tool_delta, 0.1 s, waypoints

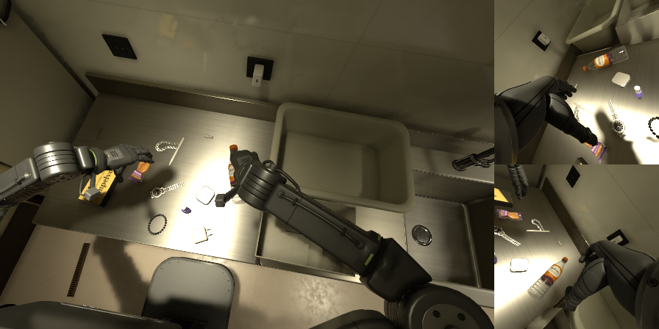R 5 578 210, 0 100 -1, -28 1 96, 32, tips 12 8 93, 13 69 92, 5 36 63, -8 34 55, -18 33 50. L -289 645 243, 0 100 0, -76 0 -65, 81, tips 13 9 104, 18 -88 104, 3 -88 106, -10 -88 102, -24 -87 87. Base. Camera 1666, 4 92 38, 100 -5 0

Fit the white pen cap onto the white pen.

R512595532499499518485t502511497i501492499m499501500r500499499l500500500 L498502416500501500500t500500500i500500500m500500500r500500500l500500500 B500500500
